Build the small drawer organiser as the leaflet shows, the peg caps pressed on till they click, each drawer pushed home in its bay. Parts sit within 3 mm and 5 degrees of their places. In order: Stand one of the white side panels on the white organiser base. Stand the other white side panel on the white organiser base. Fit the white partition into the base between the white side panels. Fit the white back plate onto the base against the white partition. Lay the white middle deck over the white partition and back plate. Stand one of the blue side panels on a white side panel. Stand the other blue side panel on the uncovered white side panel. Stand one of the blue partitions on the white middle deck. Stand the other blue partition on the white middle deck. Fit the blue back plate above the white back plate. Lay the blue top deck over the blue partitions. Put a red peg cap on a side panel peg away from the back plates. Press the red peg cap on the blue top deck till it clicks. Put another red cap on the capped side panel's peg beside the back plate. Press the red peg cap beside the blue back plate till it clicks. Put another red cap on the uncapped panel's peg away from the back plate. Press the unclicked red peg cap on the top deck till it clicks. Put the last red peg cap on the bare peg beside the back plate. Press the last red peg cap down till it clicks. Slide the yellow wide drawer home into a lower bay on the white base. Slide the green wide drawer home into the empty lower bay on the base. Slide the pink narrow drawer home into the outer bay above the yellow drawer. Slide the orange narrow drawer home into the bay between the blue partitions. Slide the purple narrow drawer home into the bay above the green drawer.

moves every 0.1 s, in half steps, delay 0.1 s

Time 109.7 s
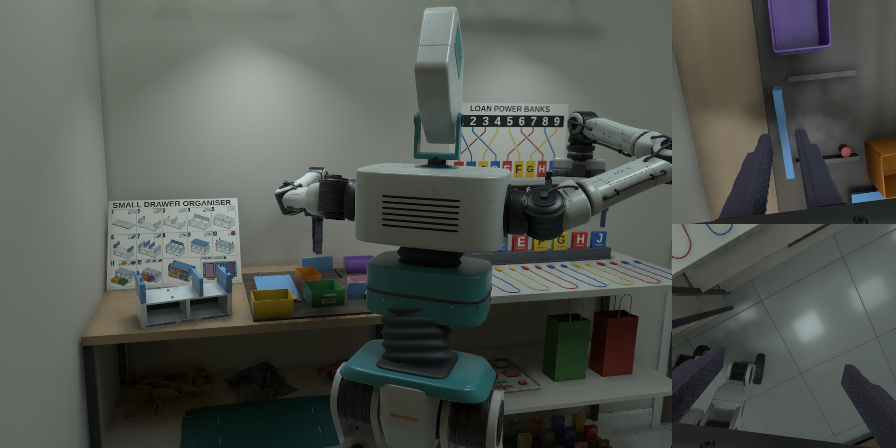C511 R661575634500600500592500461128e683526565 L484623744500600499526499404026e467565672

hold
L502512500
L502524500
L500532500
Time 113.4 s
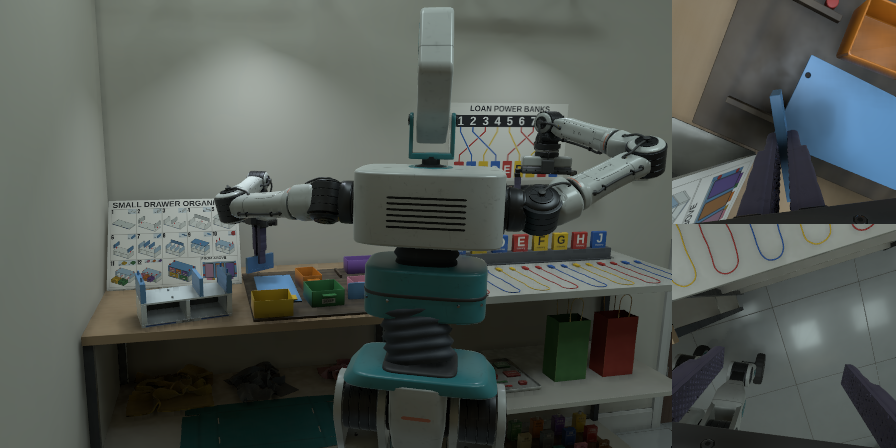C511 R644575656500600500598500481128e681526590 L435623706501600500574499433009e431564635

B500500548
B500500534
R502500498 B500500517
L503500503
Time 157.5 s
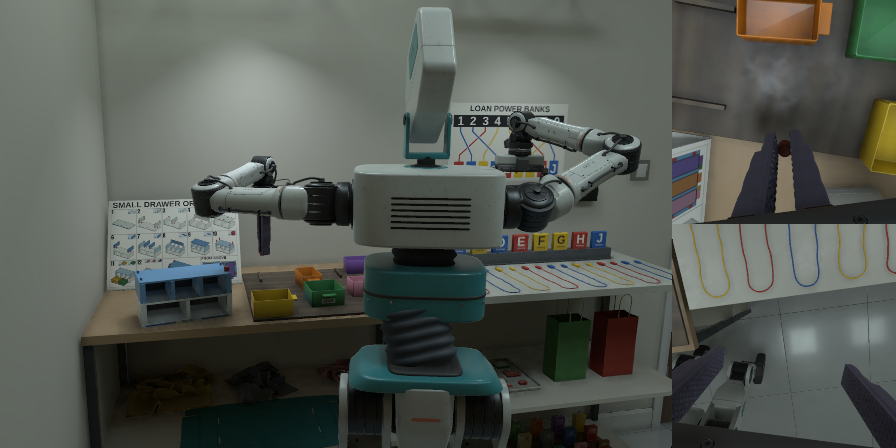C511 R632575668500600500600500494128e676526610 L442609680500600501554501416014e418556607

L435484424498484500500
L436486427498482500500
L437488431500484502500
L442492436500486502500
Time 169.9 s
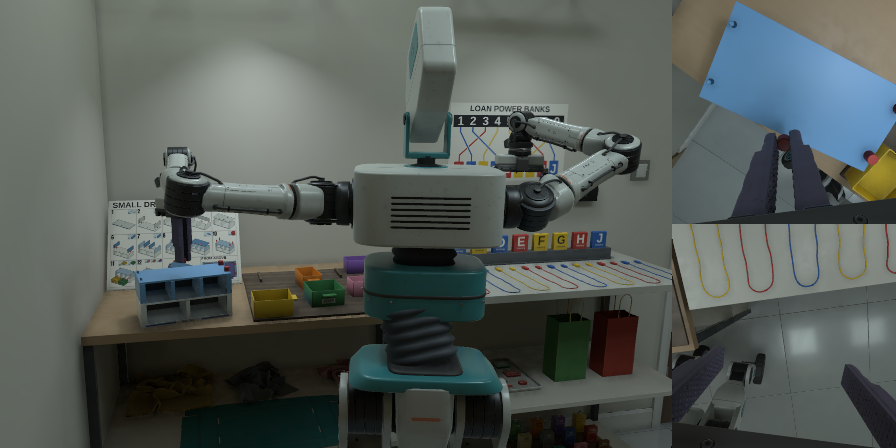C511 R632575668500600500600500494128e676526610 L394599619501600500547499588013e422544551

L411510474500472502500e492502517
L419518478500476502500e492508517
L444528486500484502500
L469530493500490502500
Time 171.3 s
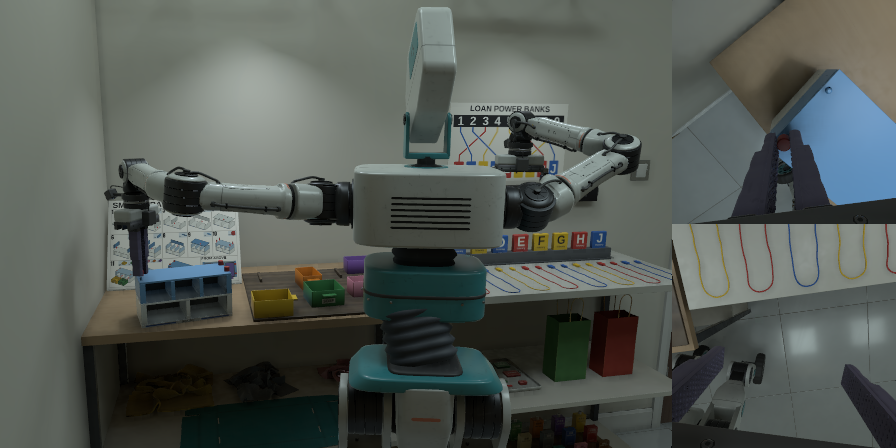C511 R632575668500600500600500494128e676526610 L374607614500600500526500596013e420546554

L500512500
L500510500
hold
hold
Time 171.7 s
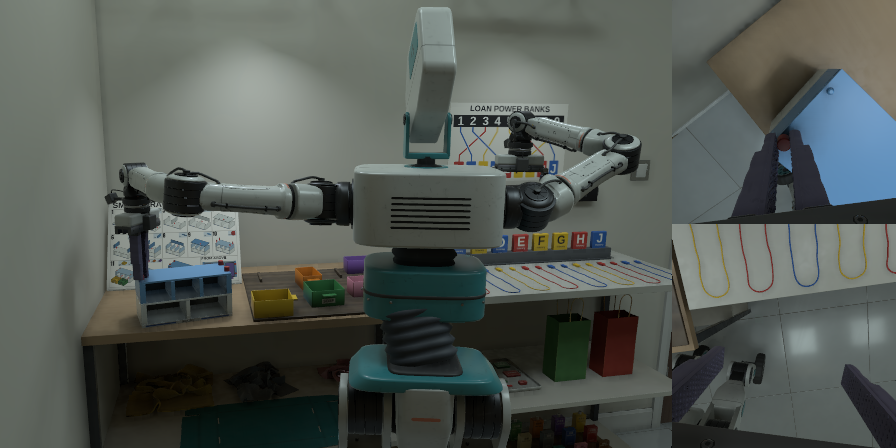C511 R632575668500600500600500494128e676526610 L374609613500600500526500596013e420546554

hold
L500504500498500500510
L500504500498500500507
hold
hold
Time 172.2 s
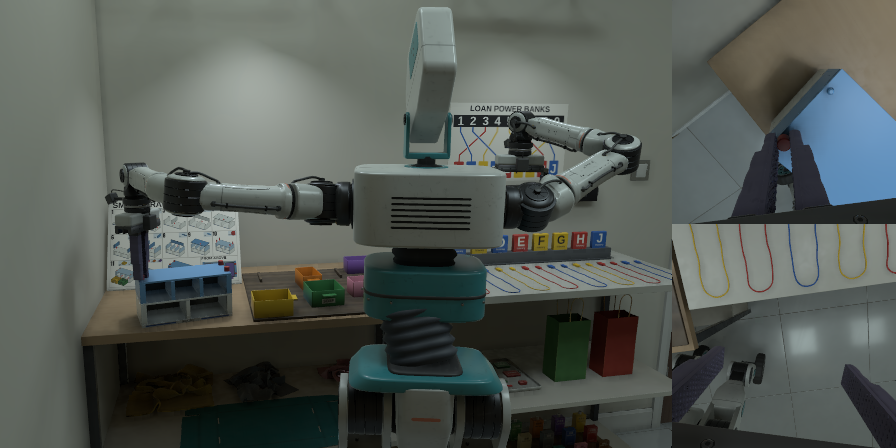C511 R632575668500600500600500494128e676526610 L374610613500600500526500596022e420546554

hold
hold
L500494500
L500484500
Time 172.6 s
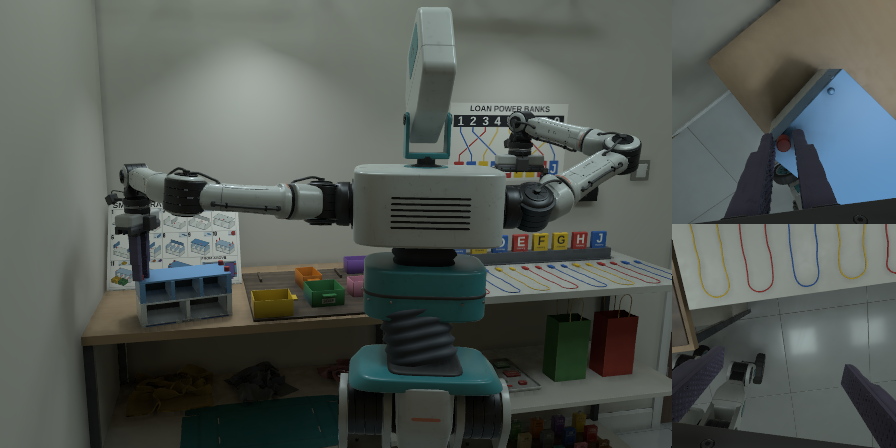C511 R632575668500600500600500494128e676526610 L374610613500600500526500596020e420546554

L501478504
L504480511
L505492515
L504504517
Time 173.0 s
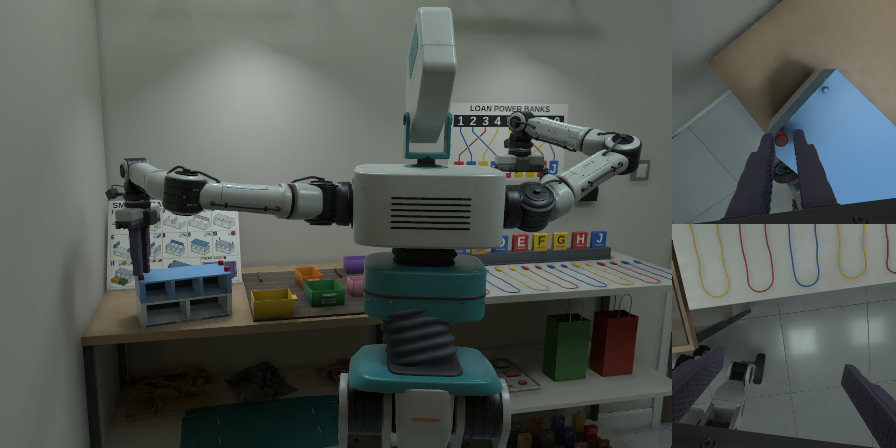C511 R632575668500600500600500494128e676526610 L374606615500600500526500596020e419545556

L503514513
L503520505
L502526500
L500532500500500500500
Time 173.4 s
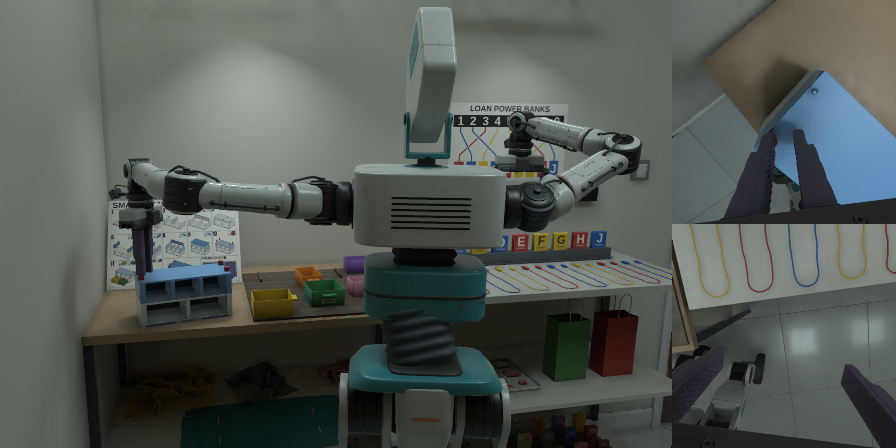C511 R632575668500600500600500494128e676526610 L375607617499600500526500596020e419545557

L498534500
hold
hold
L500518502e498512502
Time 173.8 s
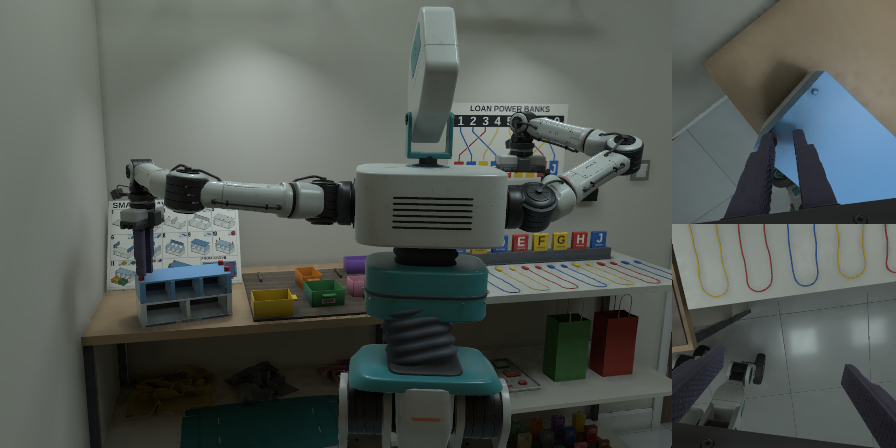C511 R633576667500600500600500494128e676526610 L375607617498600500526501597020e419545556

L502500502501500496510
L517478506503504497500
L539456510502508498500
L568456515500514500500
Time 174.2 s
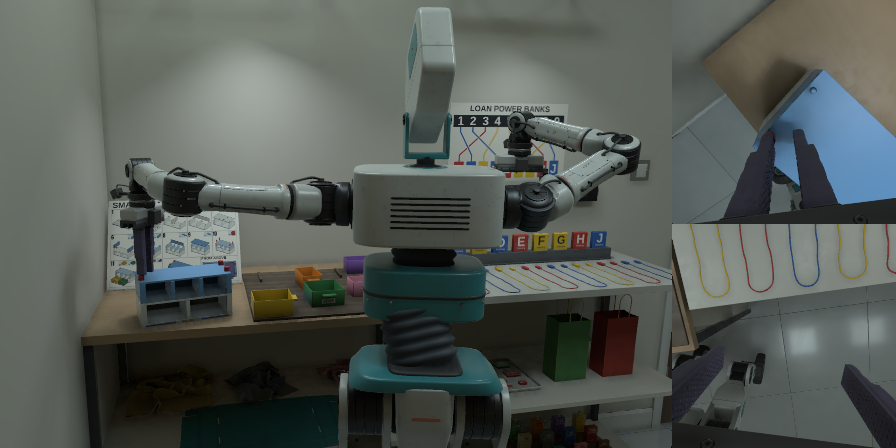C511 R631575668500600500600500494128e676526610 L378604618500600499528501596030e419545556

L591474522500518500500
L599490524500520498500e508502481
L602498522500520498500e505506487
L603504525500520498500e501506494
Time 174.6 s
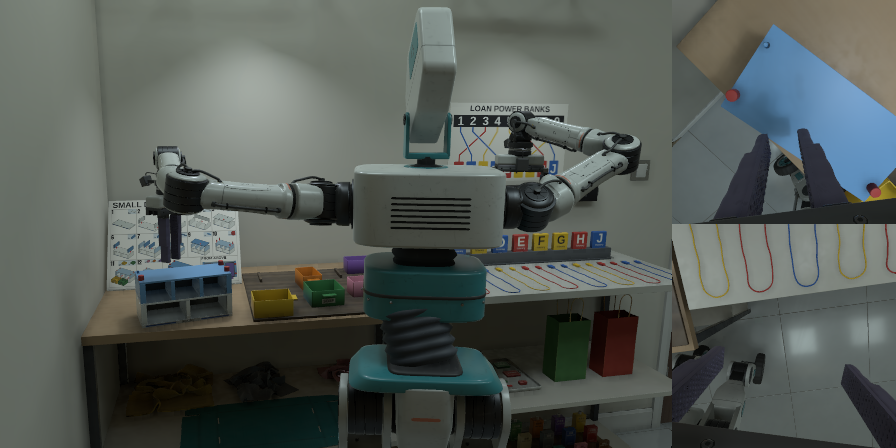C511 R632575668500600500600500494128e676526610 L394599622499600500539501592030e421544552

L603508527500520498500e497506505
L605510527500522498500e493508513
L603510527500522498500
L603512525500520498500
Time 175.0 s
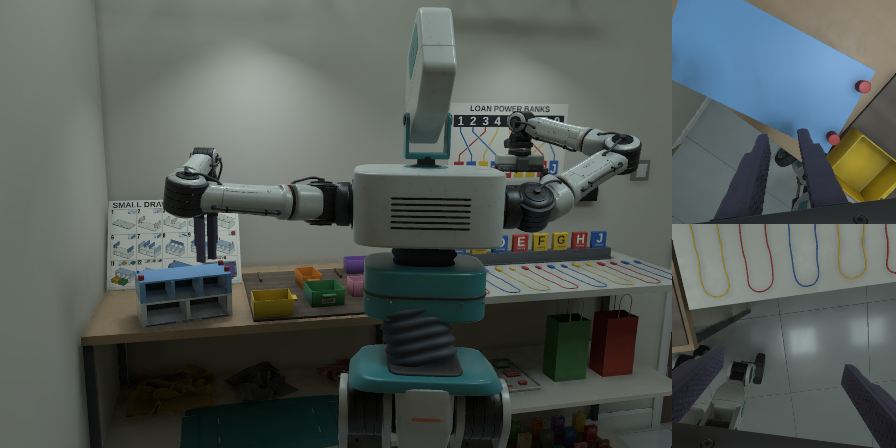C511 R632575668500600500600500494128e676526610 L420601628499600500555501584030e420546554

L603514525498520498500
L603514527500522498500
L601514526500522498500e480516561
L601512524500520498500
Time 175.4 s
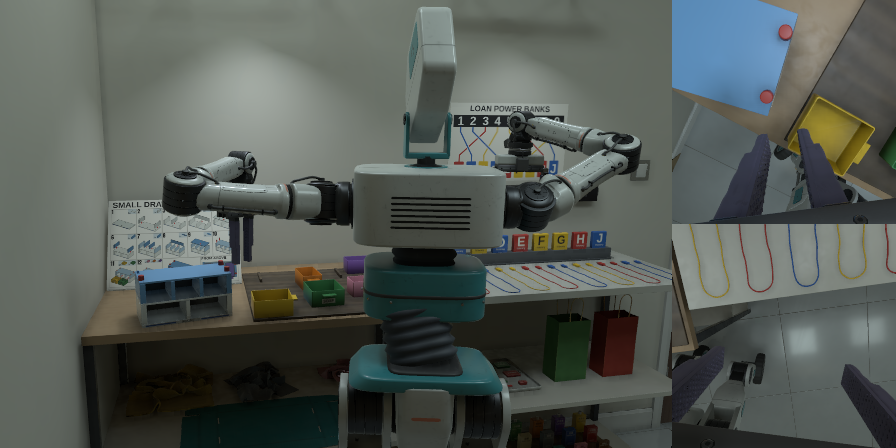C511 R632575668500600500600500494128e676526610 L442604633499600500568501574030e416547565

L601512526500520498500
L603512527500520498500
L603514525498520498500
L601512524500520498500
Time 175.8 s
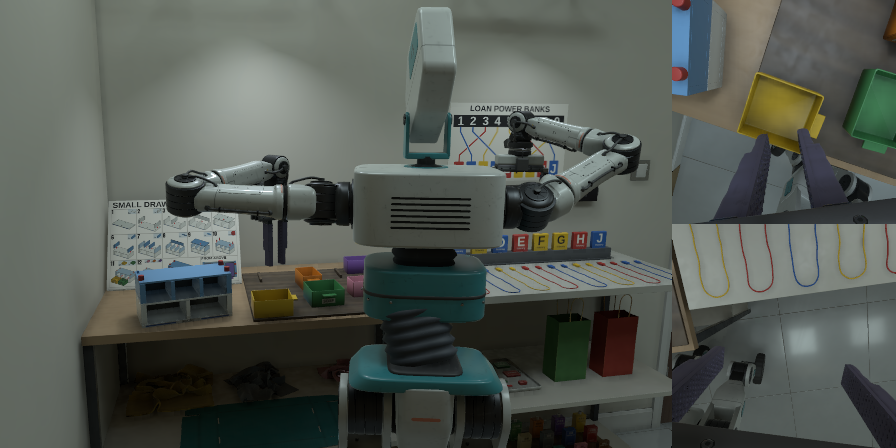C511 R632575668500600500600500494128e676526610 L465606638499600500578501563030e414552588

L601512524500522498500
L601514524500522498500
L601514526500520500500e548528629
L599516526500520500500
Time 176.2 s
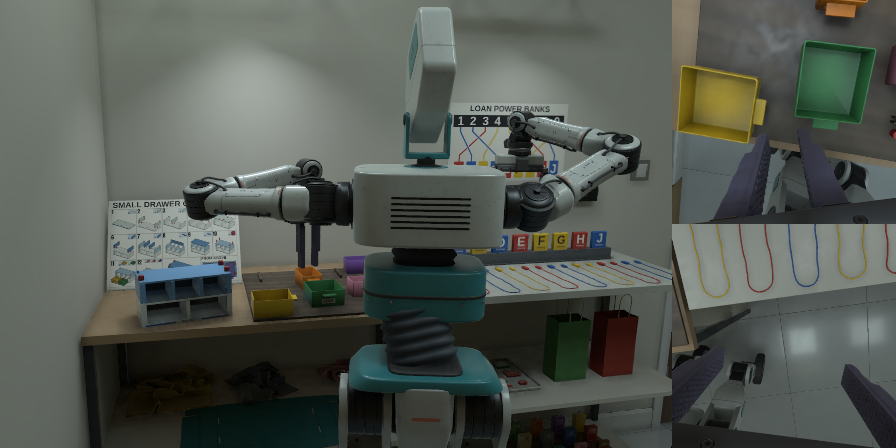C511 R632575668500600500600500494128e676526610 L487609643500600500587500549030e422559617

L597518525500520498500
L593522522500518498500
L591524522500518498500e569510579
L587528521500518498500e571494569
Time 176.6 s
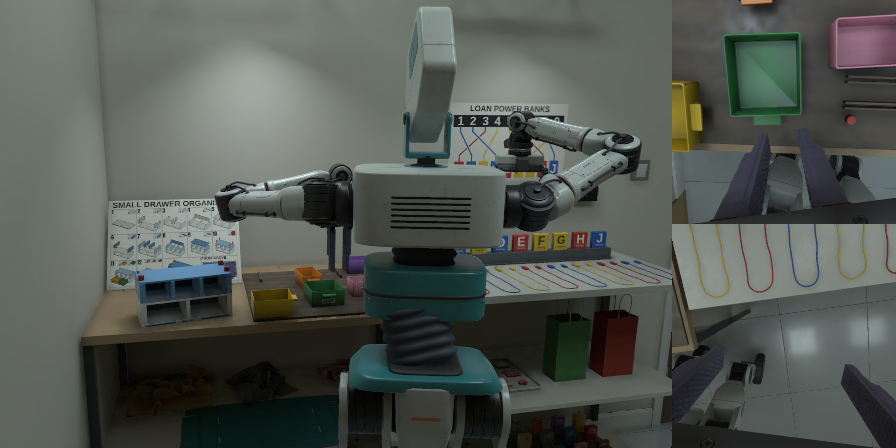C511 R632575668500600500600500494128e676526610 L508613648499600499593501536030e438563639

L582534520500516498500
L572544518500514498500
L559552513500512498500
L537550508502508498500
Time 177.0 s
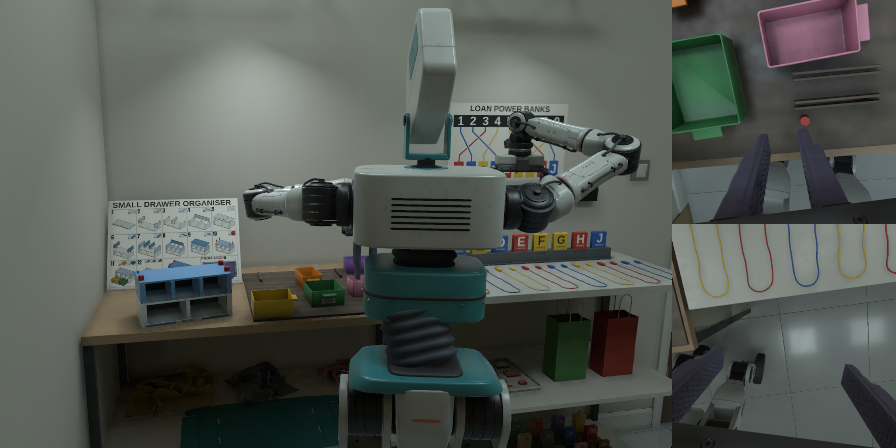C511 R632575668500600500600500494128e676526610 L525622653499600499597501525030e452567649

L518540504502504498500
L506522501
hold
L500500500
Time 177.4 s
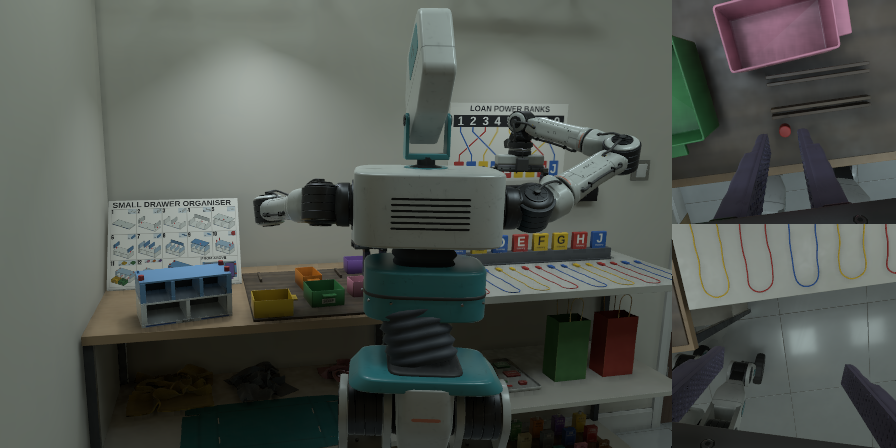C511 R632575668500600500600500494128e676526610 L528629653500600500597500523030e454570649

hold
L500502500
L500516500
L500530500
L502538500
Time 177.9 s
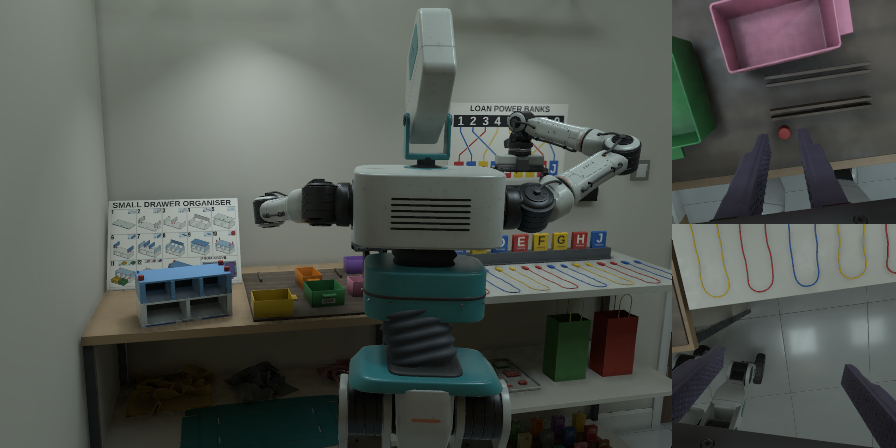C511 R632575668500600500600500494128e676526610 L528632653500600500597500523030e454571649

L502540500
L500530498
L500516500
L500508500
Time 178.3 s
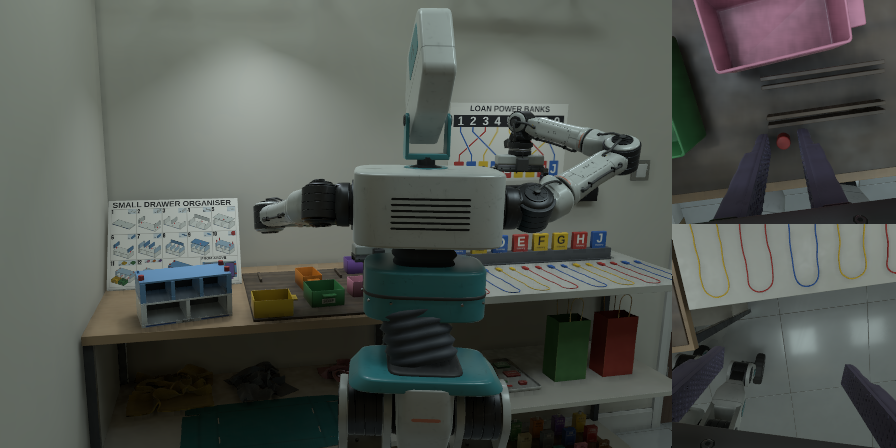C511 R632575668500600500600500494128e676526610 L529638653500600500597500523030e454574648

hold
hold
L500498500500500500469
hold
hold
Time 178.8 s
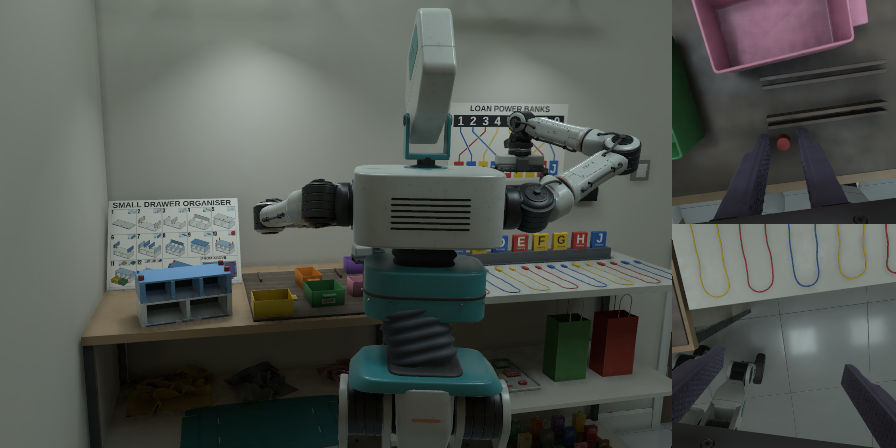C511 R632575668500600500600500494128e676526610 L529639653500600500597500523030e454575648

hold
hold
hold
L500498500
L500484500
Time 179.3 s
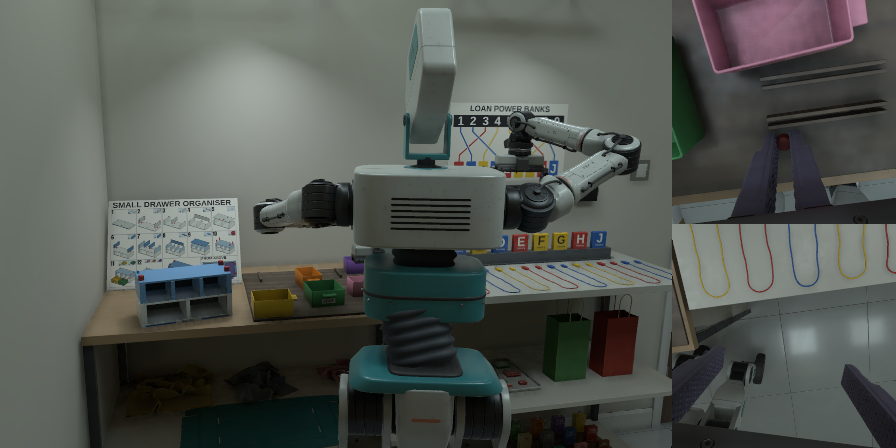C511 R632575668500600500600500494128e676526610 L529639653500600500597500523014e454575648

L498464500
L488438499500498500500
L472418498500492500500
L447418497498486500500
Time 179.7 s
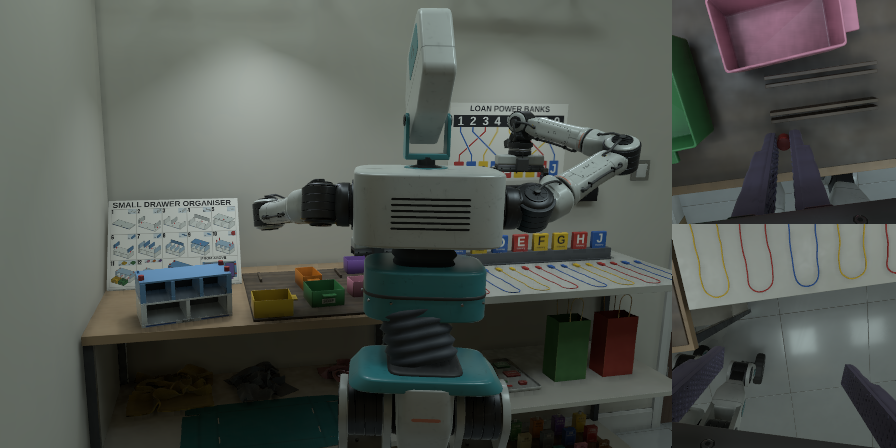C511 R632575668500600500600500494128e676526610 L527629653500600501597500524014e451569648

L425428496498480502500
L409444494498474502500e426460445
L401458493500472502500
L397470494500472502500
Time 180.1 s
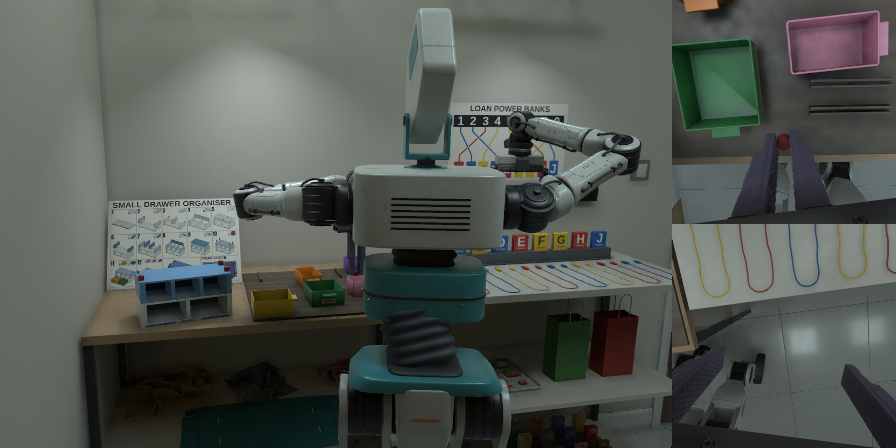C511 R632575668500600500600500494128e676526610 L513615653500600500593500537014e439562640

L395476493500470502500
L393482493500470500500
L391486493500470500500
L391488493498470502500
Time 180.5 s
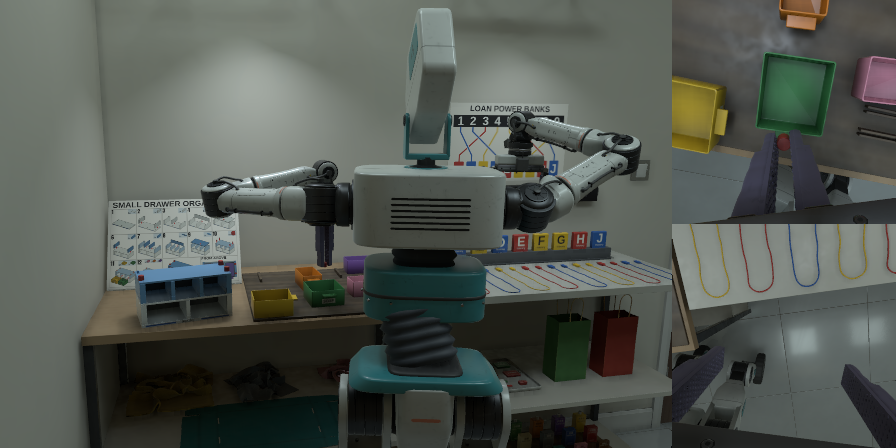C511 R632575668500600500600500494128e676526610 L487609651501600500581499559014e420557613

L393488491498470502500
L392488491500470502500
L392488489500470502500
L392490487500470502500
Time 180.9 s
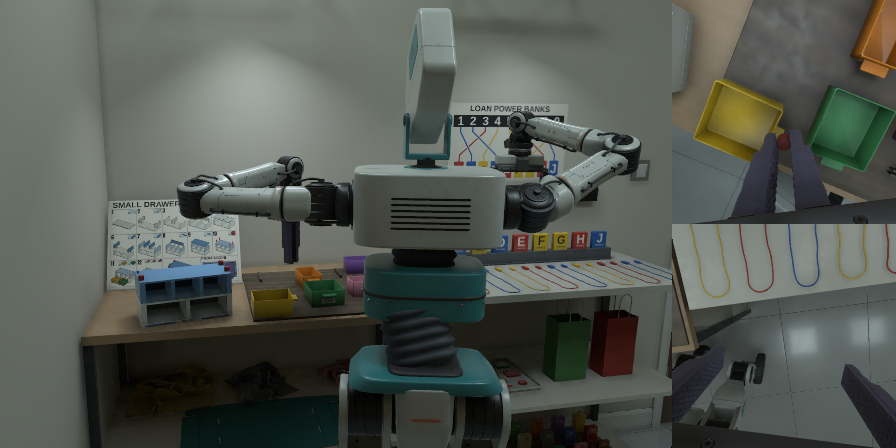C511 R632575668500600500600500494128e676526610 L463606649501600500565500576014e414553591

L393490485500468502500
L393488485502468502500
L393488483502470502500
L394488481500470502500e505496450
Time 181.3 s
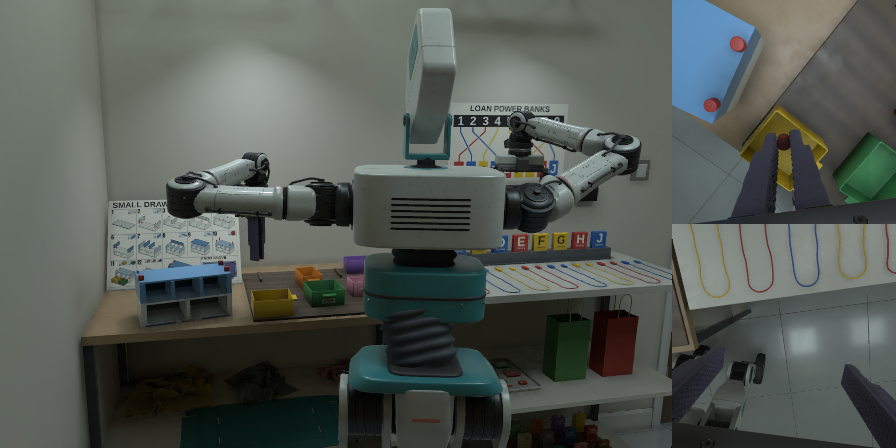C511 R632575668500600500600500494128e676526610 L439604646500600500545500589014e414550575

L394488481500470502500e506498464
L394488481500470502500e505500468
L394488477500470502500
L395488475500470502500
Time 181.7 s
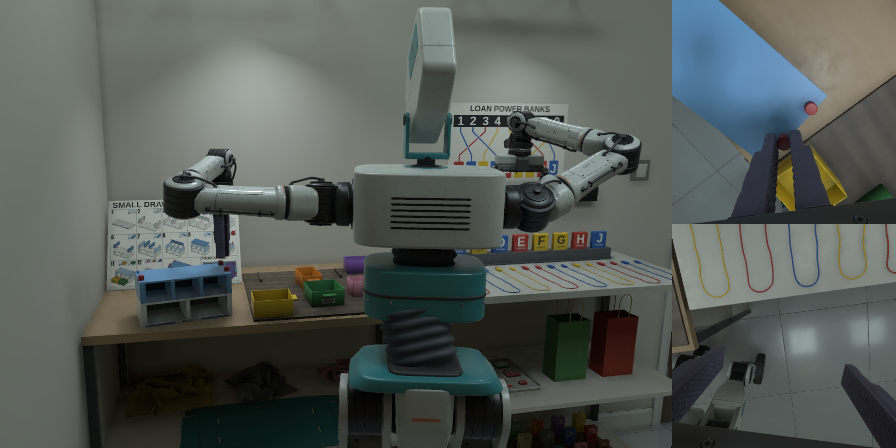C511 R632575668500600500600500494128e676526610 L419602642501600500526500596014e415549569

L395490475500470502500
L397492475500470502500
L401494476500470502500
L403498477500472502500e497506512
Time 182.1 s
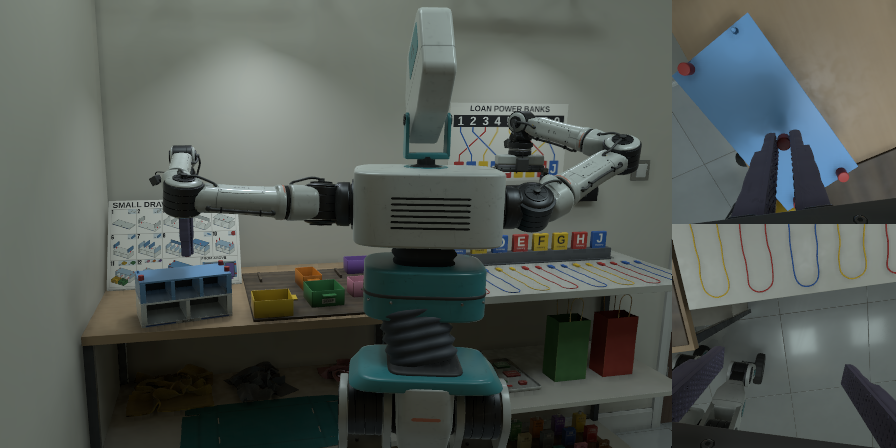C511 R632575668500600500600500494128e676526610 L393599636501600500501500600014e416548567

L404502479500474502500
L408512480500474502500
L418522482500476502500
L443530490502484502500
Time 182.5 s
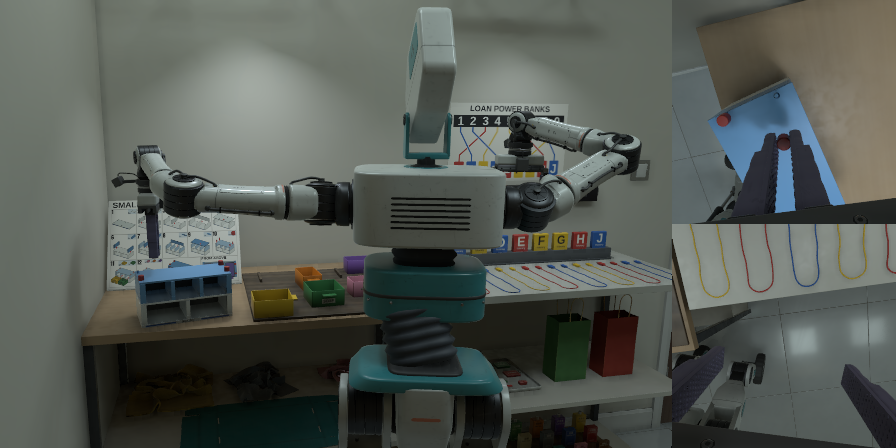C511 R632575668500600500600500494128e676526610 L375600632501600500483501598014e415549571

L468532495499492504500
L488520499
hold
hold
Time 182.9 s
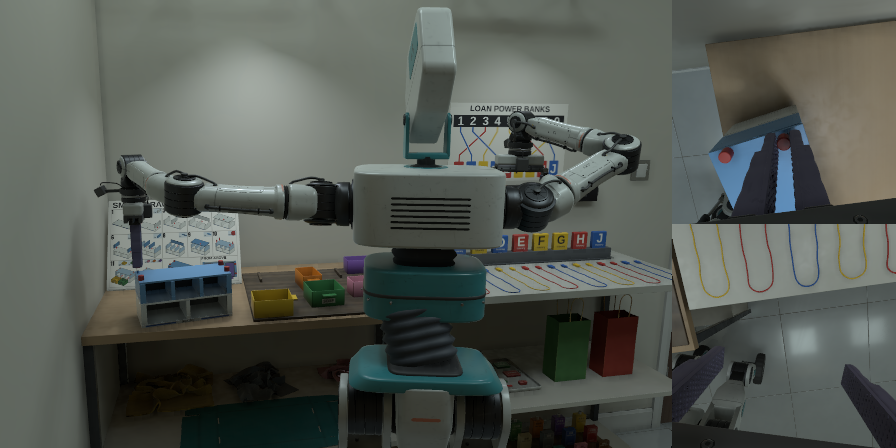C511 R632575668500600500600500494128e676526610 L366606630500600499475500597014e415549573

hold
L502506502
L502512502
L502514500502498502500
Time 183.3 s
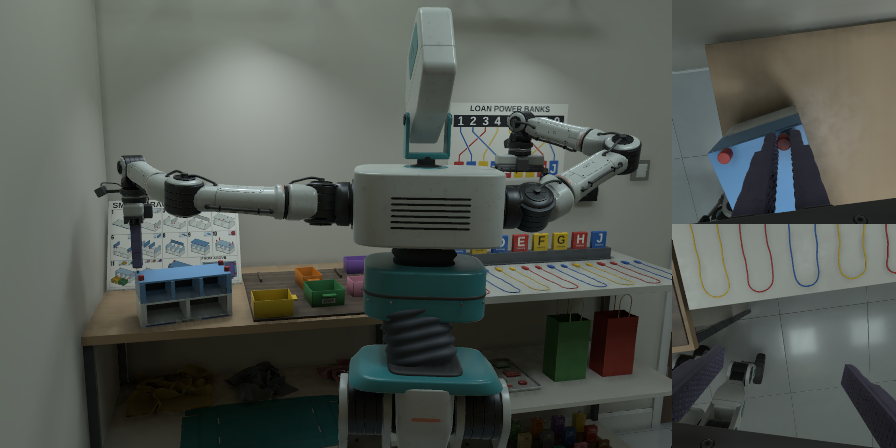C511 R632575668500600500600500494128e676526610 L367607630500600500475500597014e415549573

L502514500
L500512500500500500500
L500510500
L500506500
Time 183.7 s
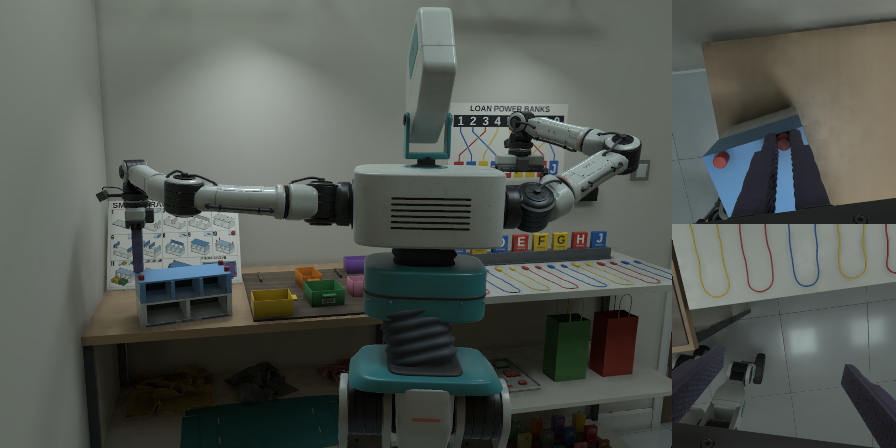C511 R632575668500600500600500494128e676526610 L367609630499600500474500597014e415549572

hold
hold
L500506500500500500510
L500506500500500500507
hold
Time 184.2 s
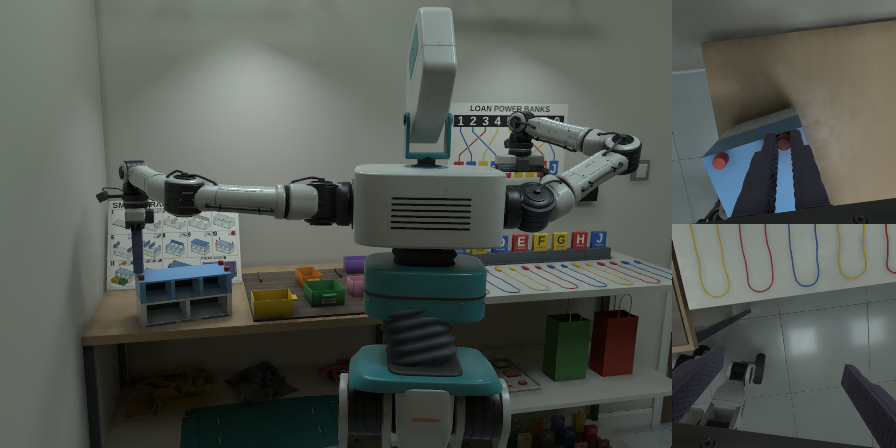C511 R632575668500600500600500494128e676526610 L367609630499600500474499597014e415549572

hold
hold
hold
L500490500
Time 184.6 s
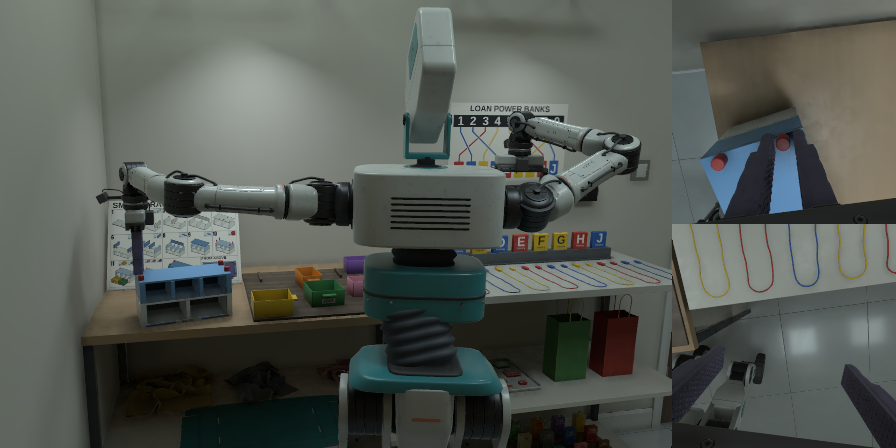C511 R632575668500600500600500494128e676526610 L367610630499600500474500597021e415549572

L500476500
L496474507
L493486521
L495502523
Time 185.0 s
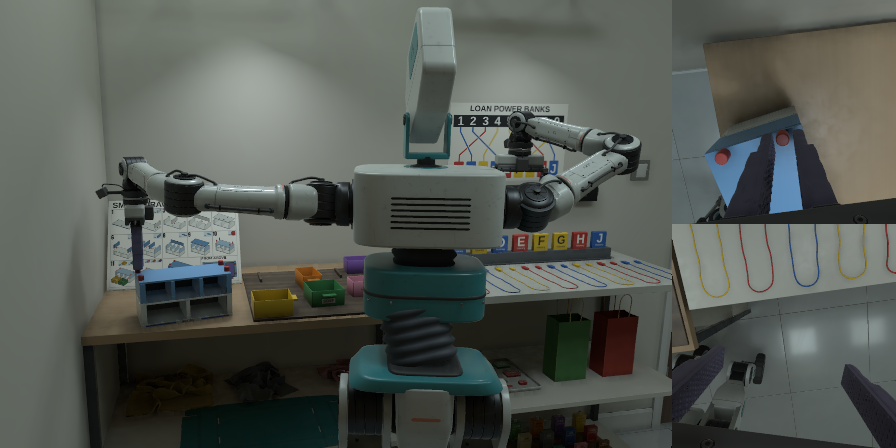C511 R632575668500600500600500494128e676526610 L366606631499600500474499597021e414549575

L497518514
L497526503
L498530500
L498536500
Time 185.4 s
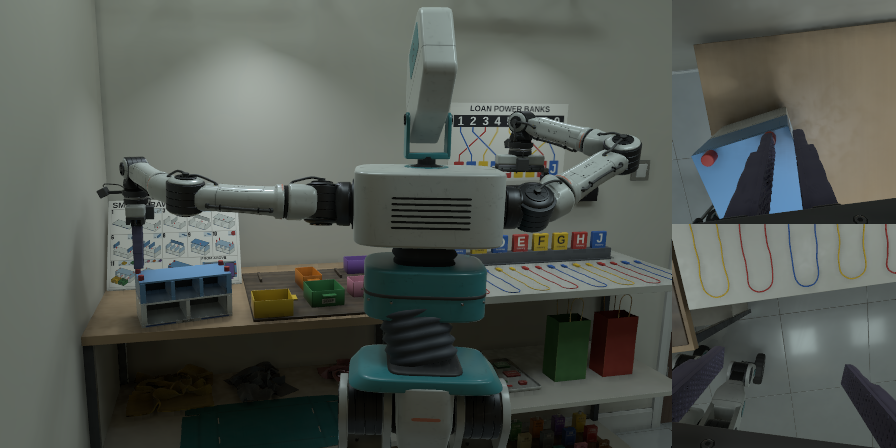C511 R632575668500600500600500494128e676526610 L366607634499600500474499597020e414549577

hold
hold
hold
L498520500
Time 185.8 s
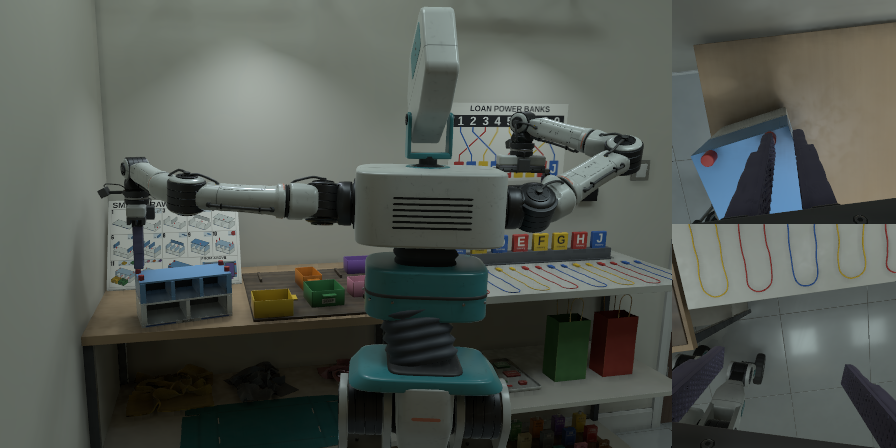C511 R633576667500600500600500494128e676526610 L366607634498600500474499597020e414549577

L500504500498500498536
L512492501500500498500
L534480503e503500476
L567476504e504500464
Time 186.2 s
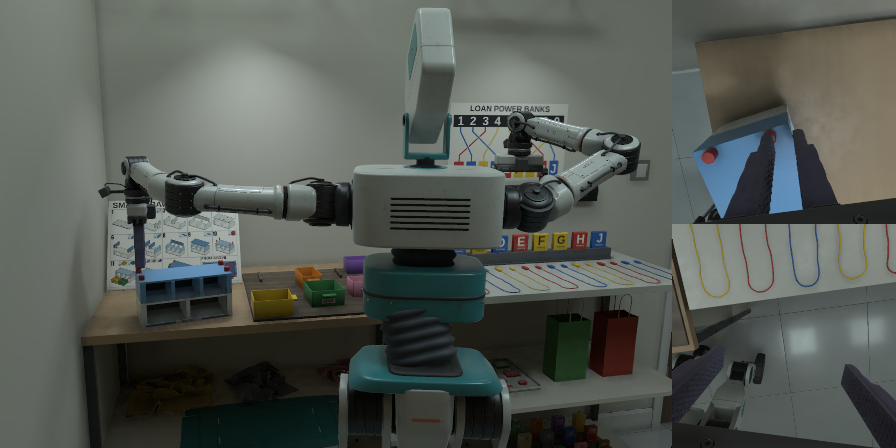C511 R632575668500600500600500494128e676526610 L369605634499600500474500597031e414549575

L591482506500502498500
L603492508
L607496509
L607498509
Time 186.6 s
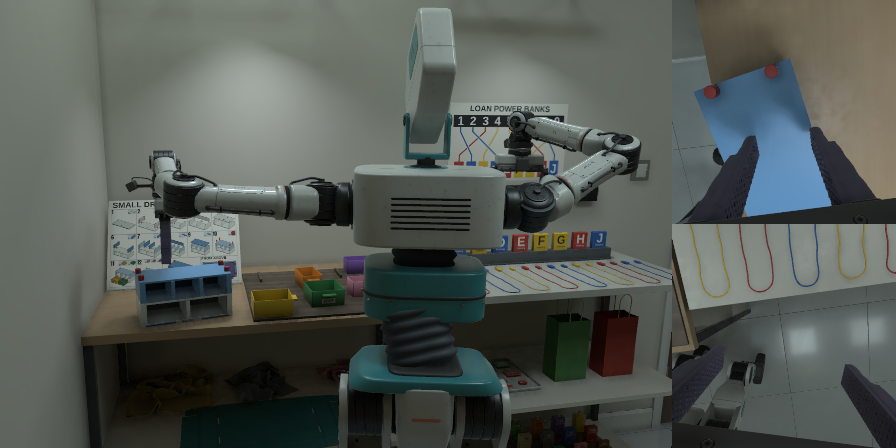C511 R632575668500600500600500494128e676526610 L390603636499600500475500597056e416548566

L607500509e504504482
L607500507500502498500e502506490
L607500509e500504498
L607500509e498500508
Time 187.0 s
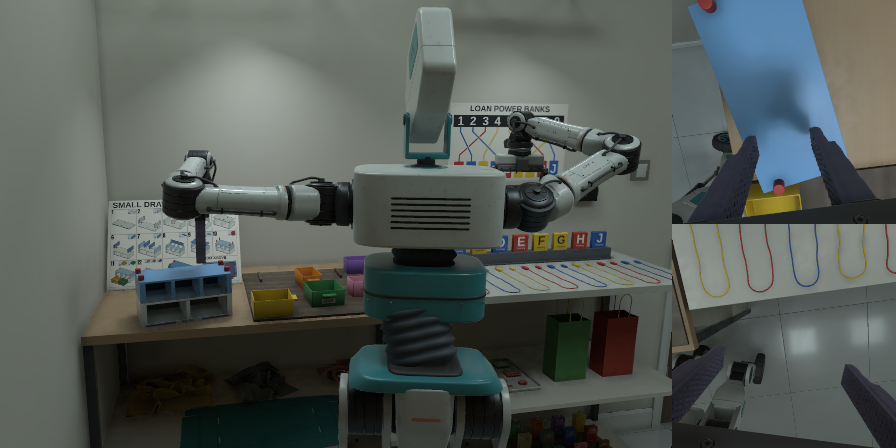C511 R632575668500600500600500494128e676526610 L413603637499600500476499597056e417549563

L607500509e496504520
L608500509
L607500509500502498500
L605502509
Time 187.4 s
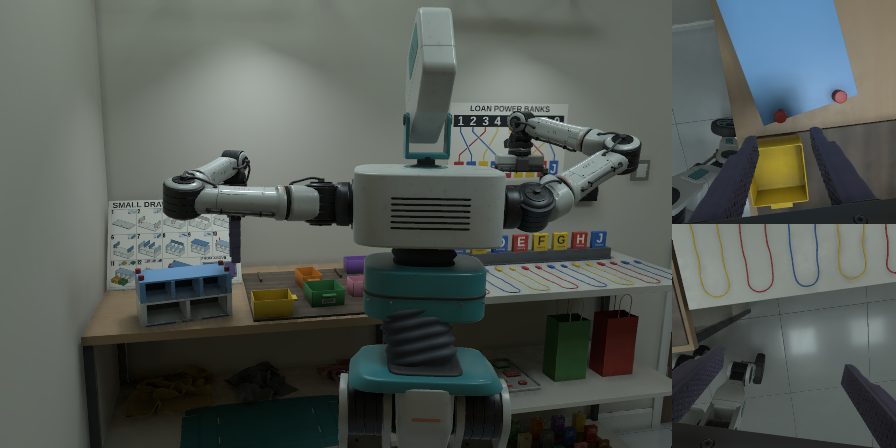C511 R632575668500600500600500494128e676526610 L437603639499600500476499597056e415549568

L604506510
L600512510498502498500
L594522508
L587534507
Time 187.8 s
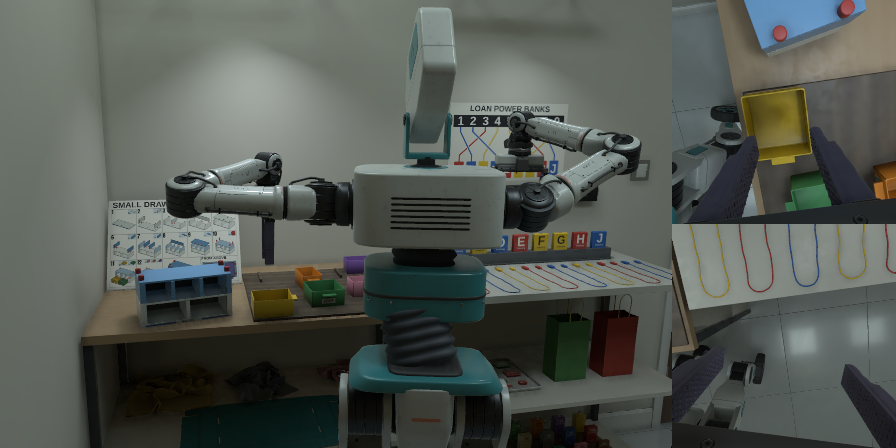C511 R632575668500600500600500494128e676526610 L456605640499600500477500597056e414550578

L576546506
L558560505
L540568503
L522560503
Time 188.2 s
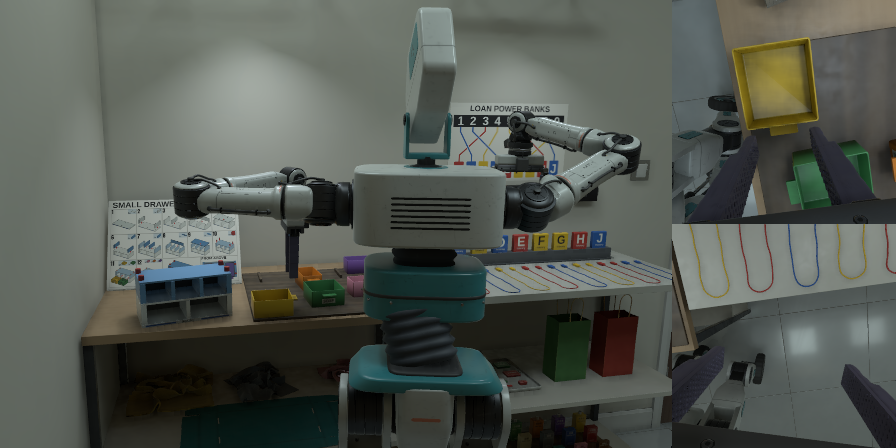C511 R632575668500600500600500494128e676526610 L471616641499600500477500597056e414554592

L508544502
L502524500
hold
L500500500500500498500
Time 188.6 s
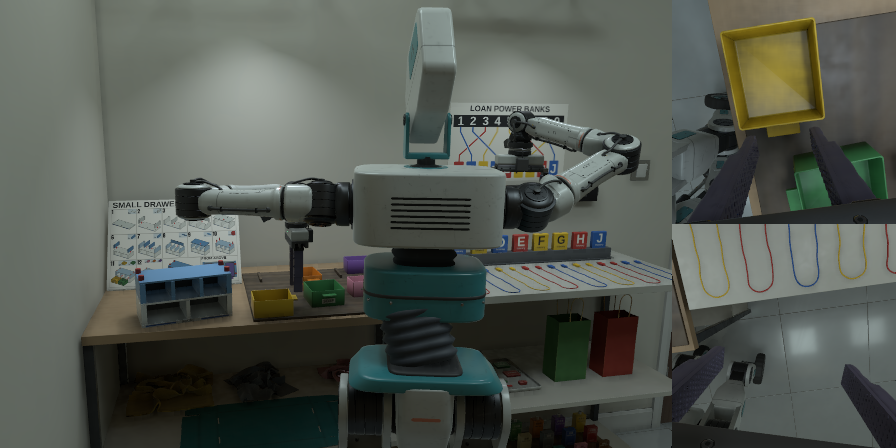C511 R632575668500600500600500494128e676526610 L473624642500600500478500597056e415555595

hold
hold
L500510500
L500522500
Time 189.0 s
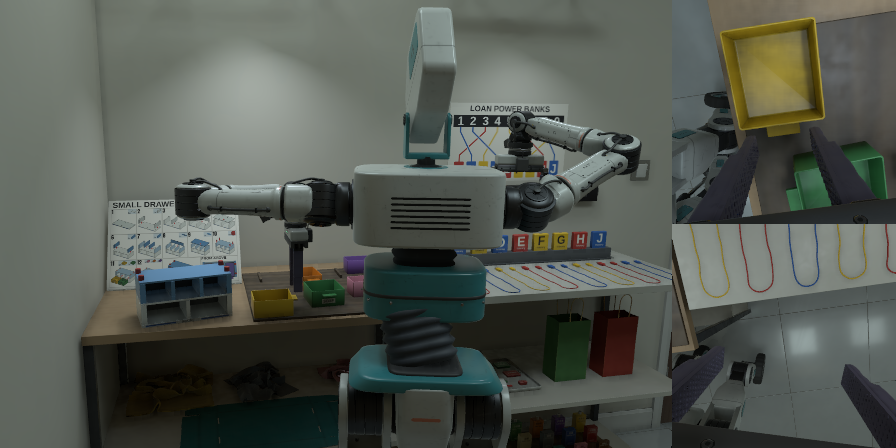C511 R632575668500600500600500494128e676526610 L473625642500600500477500597056e415555594

L500532500
L502536500
L502534500
L500526502502500500460
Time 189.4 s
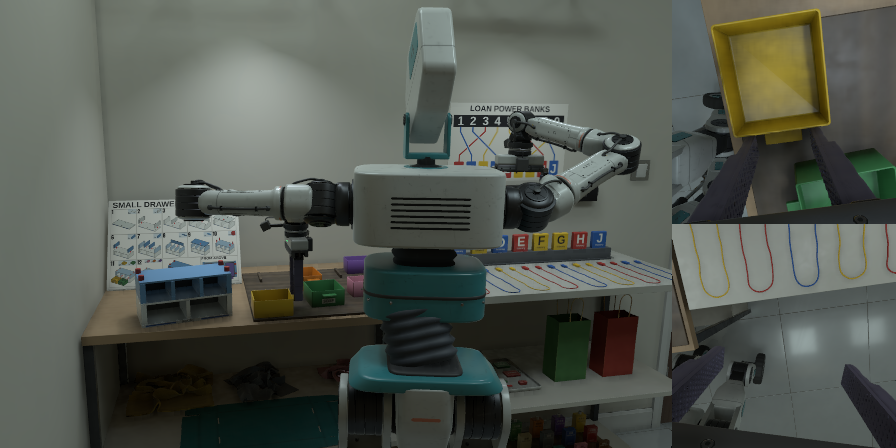C511 R632575668500600500600500494128e676526610 L473632642500600500478500597056e415556595

L498514500500500500460
L500504498500500500460
hold
L500500500500500500460
